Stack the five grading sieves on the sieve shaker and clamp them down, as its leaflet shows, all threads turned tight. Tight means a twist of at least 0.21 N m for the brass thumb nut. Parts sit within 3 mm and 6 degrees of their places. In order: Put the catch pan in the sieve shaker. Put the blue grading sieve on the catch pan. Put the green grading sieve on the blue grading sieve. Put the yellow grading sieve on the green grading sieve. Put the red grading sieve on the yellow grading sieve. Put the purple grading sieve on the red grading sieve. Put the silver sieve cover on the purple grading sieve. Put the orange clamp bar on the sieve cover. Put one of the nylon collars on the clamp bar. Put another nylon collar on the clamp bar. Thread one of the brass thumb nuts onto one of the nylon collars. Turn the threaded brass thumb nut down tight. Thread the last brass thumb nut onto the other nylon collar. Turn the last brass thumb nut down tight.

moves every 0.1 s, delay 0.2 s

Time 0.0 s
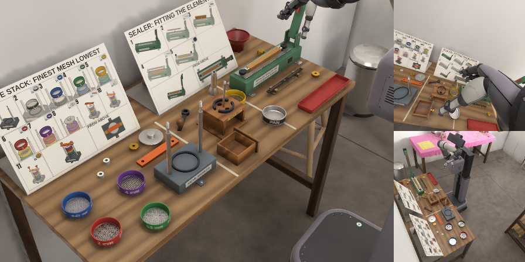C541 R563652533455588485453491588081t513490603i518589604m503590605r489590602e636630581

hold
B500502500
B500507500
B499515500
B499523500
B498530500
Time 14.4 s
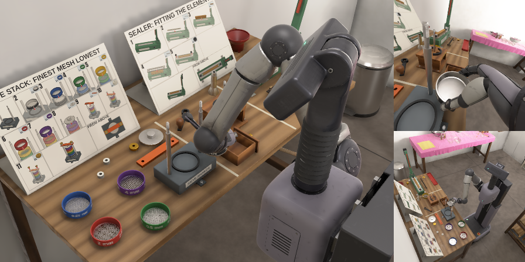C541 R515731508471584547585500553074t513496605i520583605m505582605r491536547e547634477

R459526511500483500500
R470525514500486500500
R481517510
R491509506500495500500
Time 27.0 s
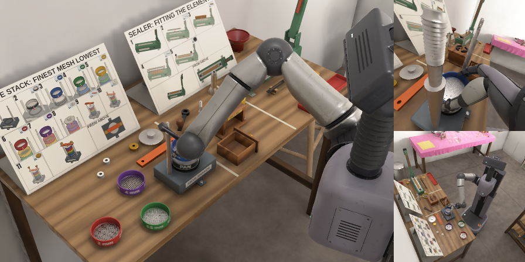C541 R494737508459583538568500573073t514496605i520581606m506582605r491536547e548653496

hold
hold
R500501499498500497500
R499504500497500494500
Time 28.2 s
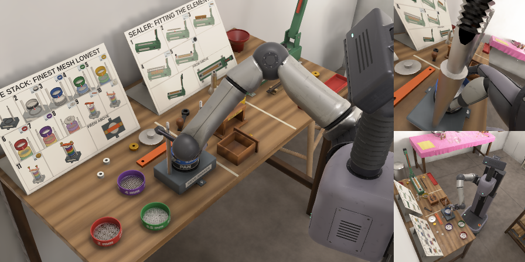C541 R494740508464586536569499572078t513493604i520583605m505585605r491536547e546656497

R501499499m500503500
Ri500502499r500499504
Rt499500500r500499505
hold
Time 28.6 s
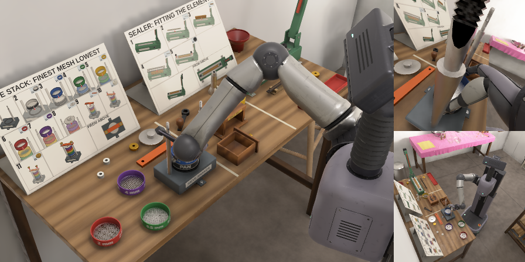C541 R495741508464586536569499572081t513489603i520588605m505589605r491535550e546656497

R501498498r500499503
R506495493r500500502
R513491487r500500501
R520484480
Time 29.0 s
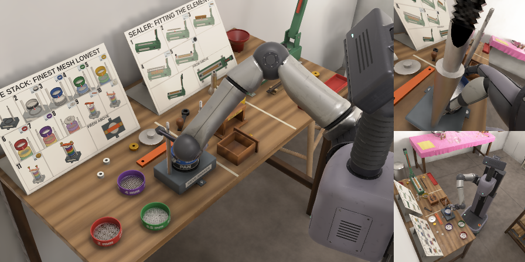C541 R495741508464586536569499572081t513489603i520589604m505589605r491534555e546656497

R525479475
R522478472501497500500
R516482469501493501500
R503490465500486501500
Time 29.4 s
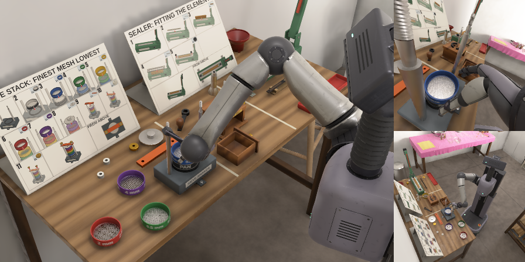C541 R500736503464586536569499573081t513489603i520589604m505589605r491534555e548652496

R491498460500480500500
R477506454499477500500
R468512449500476500500
R462517447500478501500
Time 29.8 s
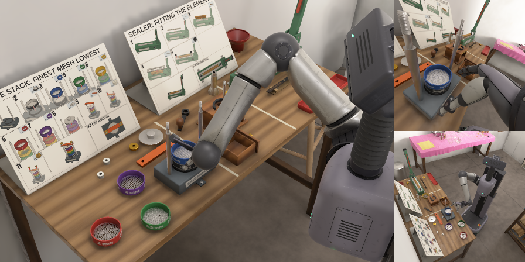C541 R501733492458586530557499582081t513489603i520589604m505589605r491534555e550648493

R459520446500480501500
R460522448500483502500
R462523452500486502500
R468522460500488503500
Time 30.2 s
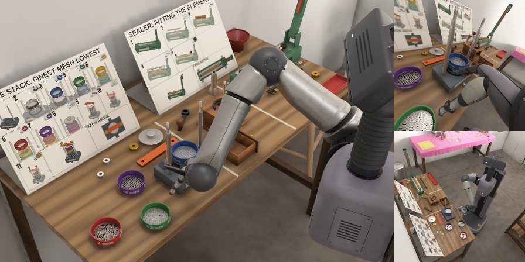C541 R491737478453586521540499592081t513489603i520589604m505589605r491534555e542652484

R475519470500490503500
R485513481
hold
hold
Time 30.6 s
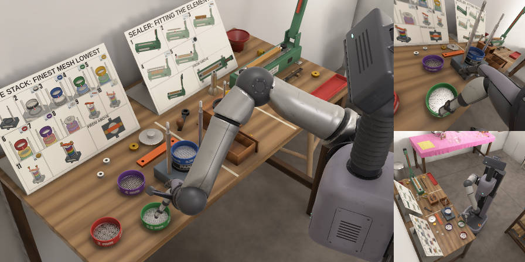C541 R479745464448584514525500597081t513489603i520589604m505589605r491534555e535659475

R500501498
hold
hold
hold
hold
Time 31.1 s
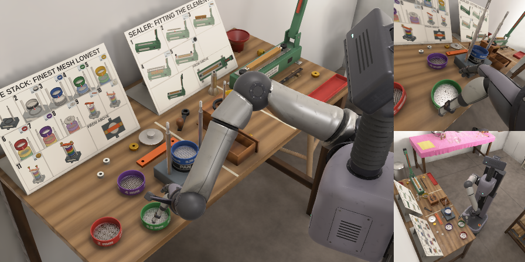C541 R478746462447584513524500597081t513489603i520589604m505589605r491534555e534661473

hold
R501499501
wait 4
R497508500
R494515501
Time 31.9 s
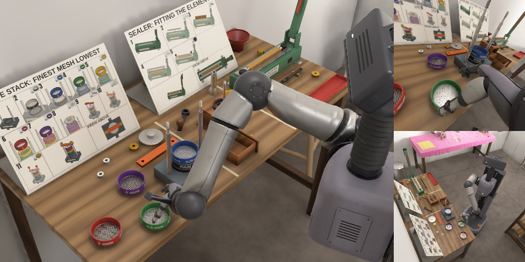C541 R478746462447584513524500597081t513489603i520589604m505589605r491534555e534661473

R492522501
R492524501
R495523500
R497520500t500504501i500494501m500496499
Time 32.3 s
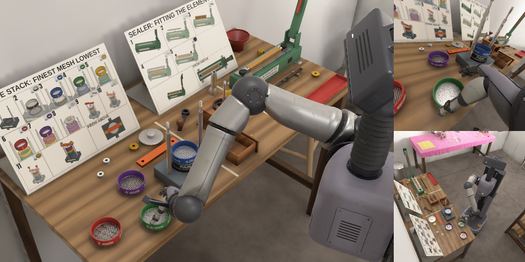C541 R476751463447584513524500597081t513489603i520589604m505589605r491534555e532664473

R499514500t500510501i500491501m500490499
R500509500i500492501m500495500
Rt500501500i500499500m500494500
R501503499t500513503i499492502m500494501r500500499
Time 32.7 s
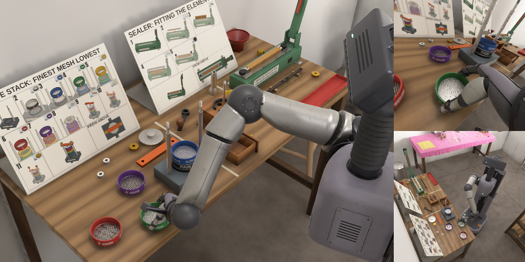C541 R475757463447584513524500597077t513494604i520584605m505583605r491534555e530669471

Rt500524502i499486502m500488500r500500497
R500502499t500532501i499483502m499486500
Rt501535500i499482502m499485500
Ri498481501m499484499r500500498
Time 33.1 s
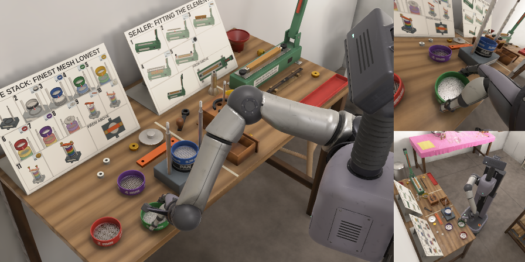C541 R475757463447584513524500597075t513495604i520583605m506582605r491534553e530669471

Rt501535499r500500498
Rr500500498
R500501499
R500493500r500501498
R501483500
R505474505500503501500
R512468510500507501500i500481501r500501498
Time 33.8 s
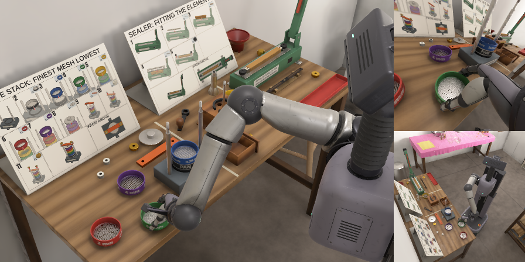C541 R475757463447584513523500597074t513496605i519583605m505582605r491535550e530669471

R522464520500510501500
R532462529500512500500
R540461536500513500500
R544461540500514500500
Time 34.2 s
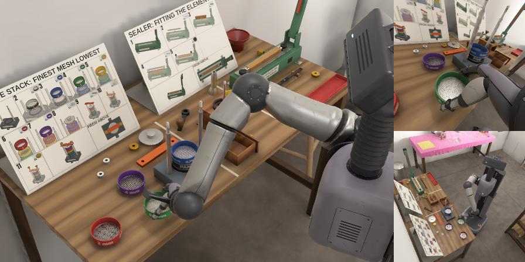C541 R479747467447584516530500595074t513496605i520583605m505582605r491536548e533663474

R545463544500515500500
R542465547501515499500
R534471551501516499500
R523478553501517499500
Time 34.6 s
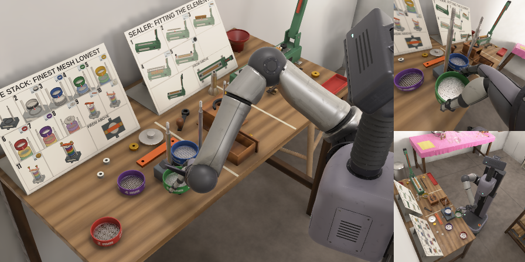C541 R492736479450583523543501590074t513496605i520583605m505582605r491536547e542652484

R508487555500518500500
R496495554500518500500
R488502547500516500500
R485507537500512500500
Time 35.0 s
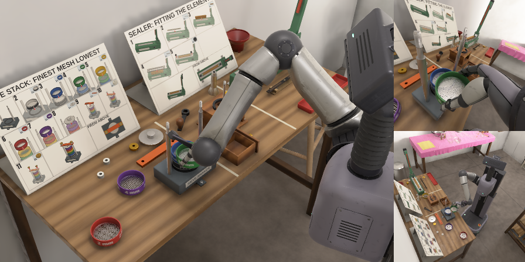C541 R499729496455584532558500581074t513496605i520583605m505582605r491536547e551647493

R488506522
R493503511501504500500
hold
hold
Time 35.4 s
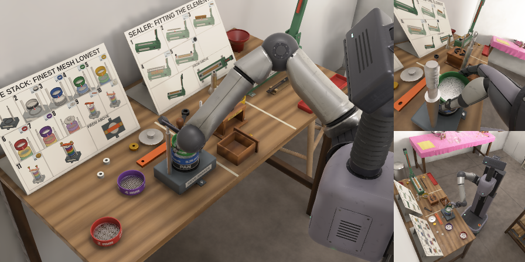C541 R495731508460584537568500573074t513496605i520583605m505582605r491536547e550650497

hold
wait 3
R500499498
hold
hold
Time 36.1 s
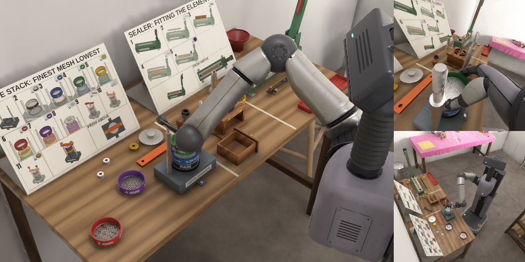C541 R494731508461584538569500572074t513496605i520583605m505582605r491536547e550651497

R501502498
R501505499500500501500
R501510499
R501512499t500526501i499486502m500488500
R501510499t500509501i500495501m500496500
R501507499t500499500i500501500m500501500
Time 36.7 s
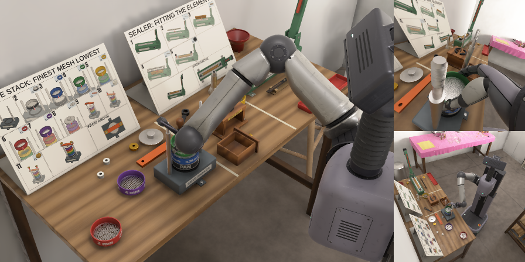C541 R494732508460583538569500572074t513496605i520583605m505582605r491536547e549652497

Rt500498500i500502500m500502500
R502501499t500498500i500503500m500503500
Rt500498500i500503500m500504500
Rt500497499i500504499m500505500r500499504
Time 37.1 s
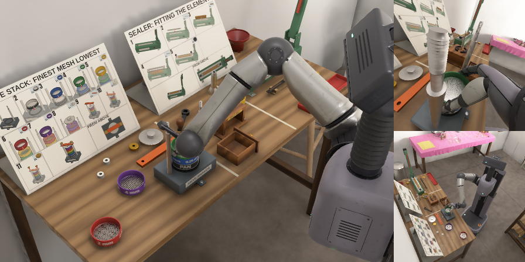C541 R495735508460583538569500572079t512493604i520585605m505584605r491536547e548653497

R501499499
Ri500501500r500499505
Rr500499504
Rr500499504
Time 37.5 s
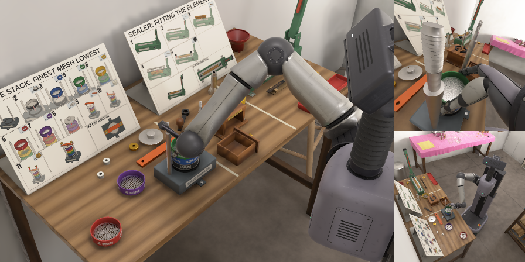C541 R495736508460583538569500572081t512490603i520588605m505589605r491535550e548653497

R501499498
R507495493
R514490486
R522482479500499499500
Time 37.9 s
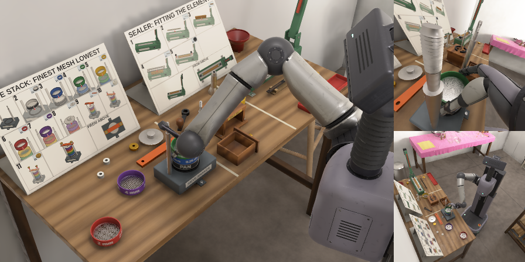C541 R495735508460583538569500572081t512489603i520590604m505590605r491534555e548653497

R528475477498498497500
R529471490494495493500
R530470509490490488500
R530468532488486484500
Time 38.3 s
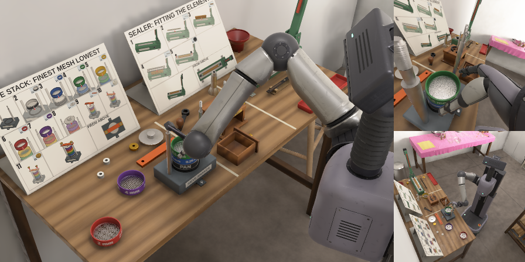C541 R499732504460584538569500573081t512489603i520590604m505590605r491534555e551649496

R530466548487482483500
R529466558489480483500
R527467563491479484500
R524471567493477485500
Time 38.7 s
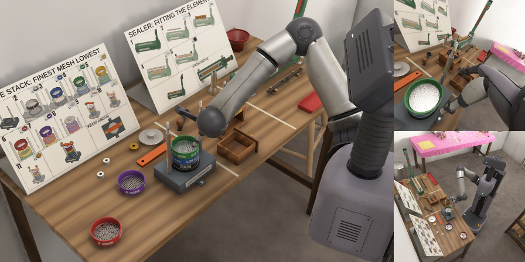C541 R509722509469592523559500581081t512489603i520590604m505590605r491534555e567643505

R522476570494477487500
R520483573496475488500
R519490575497474489500
R517498575499473490500
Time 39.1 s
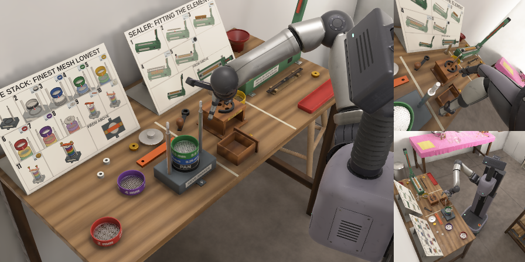C541 R517713529480598508539500592081t512489603i520590604m505590605r491534555e587645516

R517506575500472491500
R516515574501472492500e527536518
R516523572501471493500
R516531570502471495500
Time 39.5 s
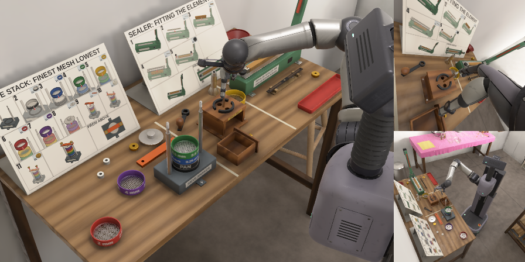C541 R523711552490599500512501599081t512489603i520590604m505590605r491534555e600653522

R516537567502471496500
R517543562502472497500
R516549557502472497500
R515553550502473498500
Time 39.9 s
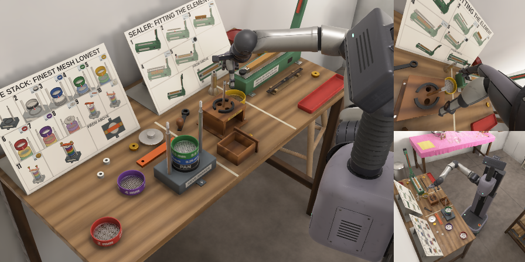C541 R528719573496600498481501598081t512489603i520590604m505590605r491534555e606665527

R513555543502474499500
R510549531502478499500
R507541520503483500500
R503526510502489500500
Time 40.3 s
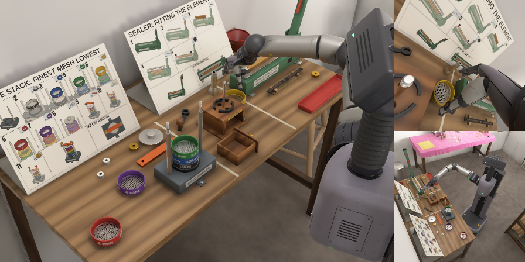C541 R533735590500600498454502589081t512489603i520590604m505590605r491534555e606674530

hold
R500505501
hold
hold
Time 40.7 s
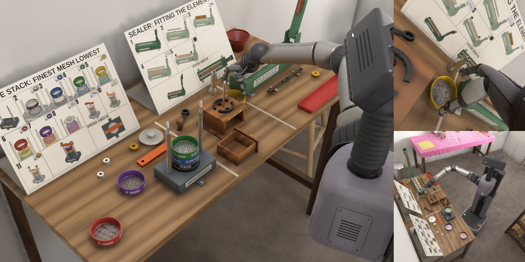C541 R535746595500600500441500581081t512489603i520590604m505590605r491534555e603678531

hold
hold
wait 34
R501511498
R502523498
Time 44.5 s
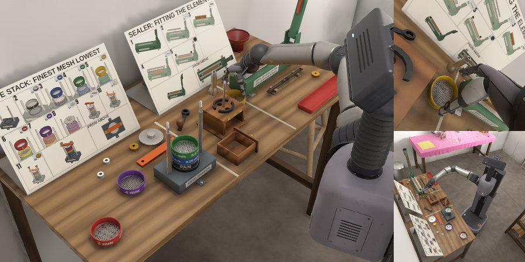C541 R535746595500600500440500580081t512489603i520590604m505590605r491534555e603678531

R502531498
R501530498t500509501i499493501m500496500
R500521499i499492501m500489500
R500512499t500508501i500493501m500495500
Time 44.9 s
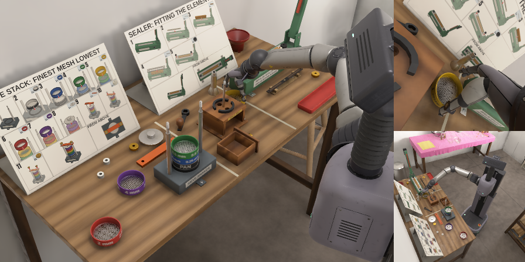C541 R535753595500600500440500580081t512490603i520589604m505590605r491534555e602679531

R500506499t500501500i500499500m500499500
Rt500514502i500493502m500495501r500500499
Rt501526501i499487502m500488500r500500497
Rt501534499i499482502m500484500
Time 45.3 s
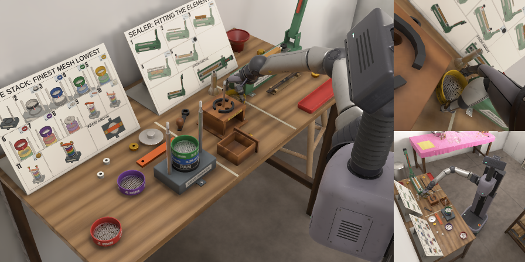C541 R535757595500600500441500580077t513495604i520584605m505585605r491534555e600681531

Rt501534499
R501501499500500500500r500500498
Rr500500498
Rt501534498i498482501m500484499r500500498
R500499499t501535497i498481501m500483499r500500498
R500491499
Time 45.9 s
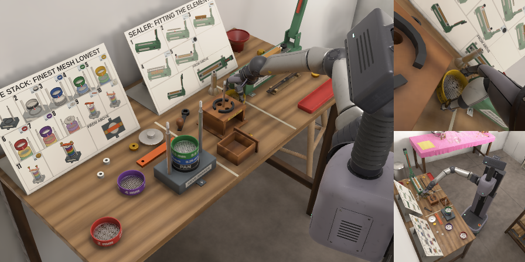C541 R535757595500600500441500580074t513497604i520583605m505584605r491534551e600681531

R500480499t501534498r500501498
R499462499t501532499i499483502m500484500r500501498
R497447498t501530499m500485500
R492435495
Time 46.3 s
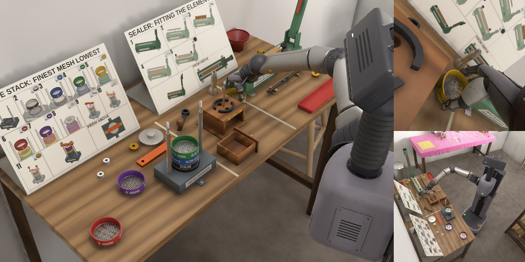C541 R535754595500600500441500580074t512497604i520583605m505584605r491534549e600680531

R485430492i498483502r500501499
R475433487
R464439481
R453451473500501500500
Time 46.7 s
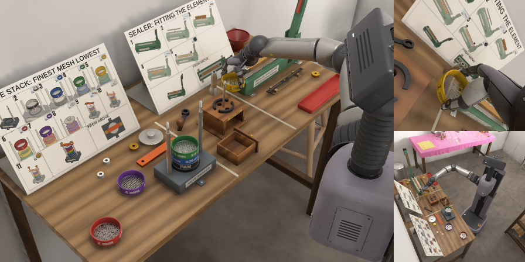C541 R532736594500600500441500580074t512497604i520584605m505584605r491535547e605676530

R445462465
R441475458500502500500
R440482452500502500500
R442489447500502500500
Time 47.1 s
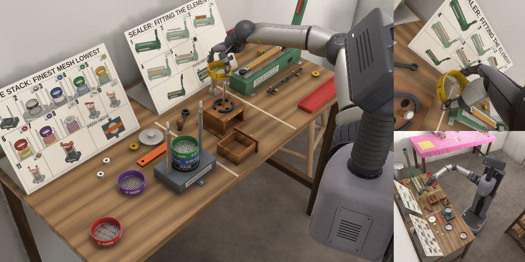C541 R519721587500600500441500581074t512497604i520584605m505584605r491536547e598668529

R445491443t502531499
R450494439500501500500
R455495435
R461496431500501501500e470478479
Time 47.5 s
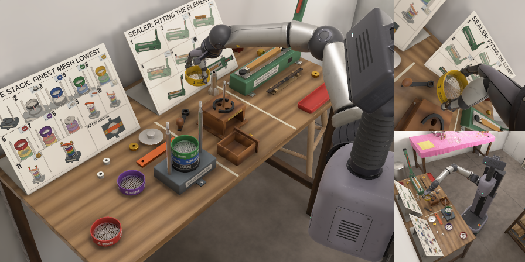C541 R501717571500600500443500582074t512498604i520584605m505584605r491536547e585661525

R467496428
R476498425
R484500423
R494504422
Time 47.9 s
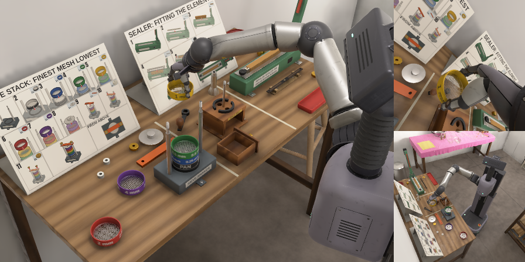C541 R489717553500600500444500583074t512498604i520584605m505584605r491536547e575654519

R503507423
R513512426
R520516433500501500500
R522520446500503499500
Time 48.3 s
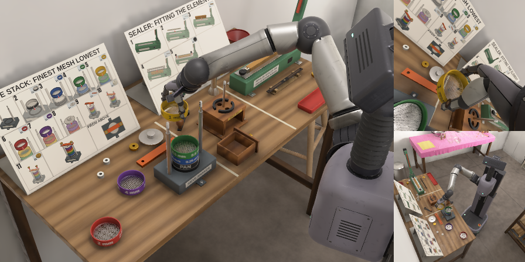C541 R486718527499600500444499583074t512498604i520584605m505584605r491536547e571648512

R520520461500505500500
R514516476
hold
hold
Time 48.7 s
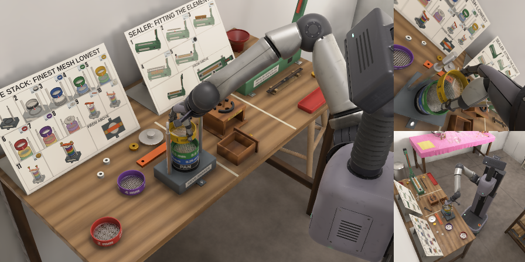C541 R492724511499600500446499584074t512498604i520584605m505584605r491536547e570643507

hold
R501499499499500499500
R500499499
hold
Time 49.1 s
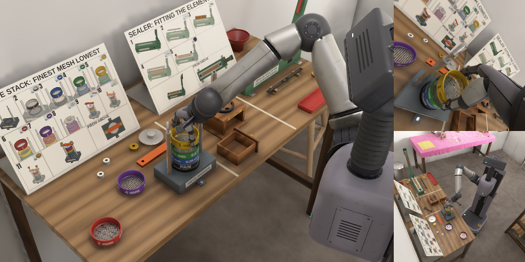C541 R493726509499600500448499585074t512498604i520584605m505584605r491536547e569643506

hold
R500502498501501500500
R500505497501501499500
R500510497
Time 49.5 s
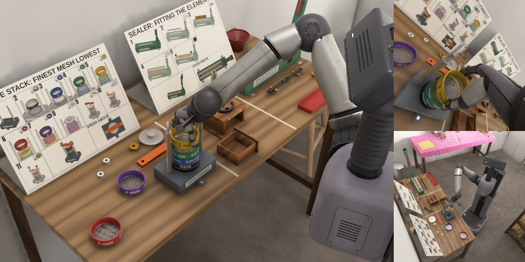C541 R493726509500600499448501585074t512498604i520584605m505584605r491536547e569643507

R500512497501500499500t502523501i498487502m500488500
R500510499t501508501i499496501m500496500
R500506499t500499500i500501500m500501500
Rt499498500i500502500m500502500
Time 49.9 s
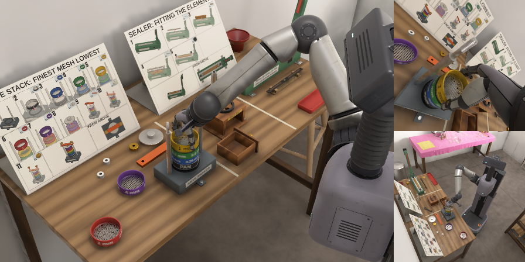C541 R493729508501600500448500586074t513497604i520584605m505584605r491536547e567644506

R500500499t499498500i500503500m500503500
Rt500498500i500503499m500504500
Rt500495499i500503499r500499504
Ri500502499
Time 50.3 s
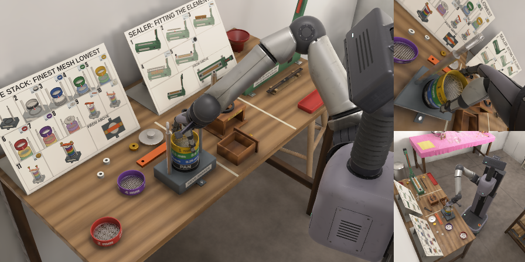C541 R493730509501600501448500585081t512494604i520588605m505587605r491536547e566644506

Ri500501500r500500505
R500499499r500499505
Rt501500500
R500497499
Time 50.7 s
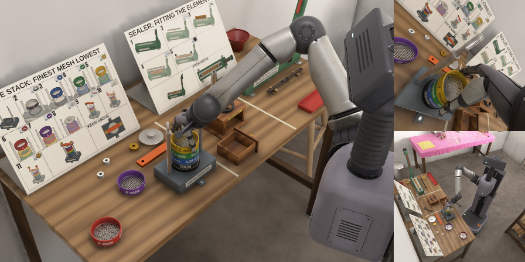C541 R493730509501600501448500585081t512489603i520590604m505589605r491535552e566644506

R500487499r500500501
R500476498
R498467495500500501500
R495463490499501502500
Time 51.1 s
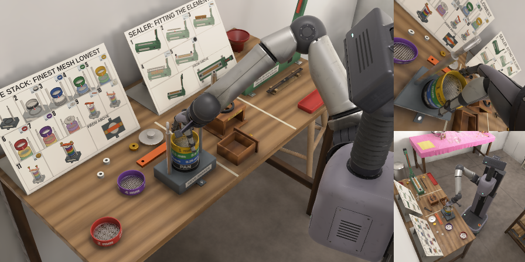C541 R493728509501600501448500585081t513489603i520590604m505589605r491534555e567644506

R488459480498502504500
R482456470497502505500
R474457459496503507500
R469462452495503508500
